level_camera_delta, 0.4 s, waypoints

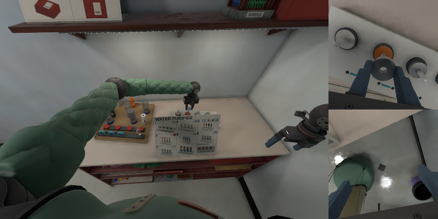R 534 504 235, 0 100 0, 99 0 -12, 110. L 201 701 655, 0 100 0, 99 0 10, 36. Base. Head 7 47. Camera 819, 0 74 68, 100 1 0

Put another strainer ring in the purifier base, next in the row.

R499500500500500500500 L500524501501500500490 B500500500
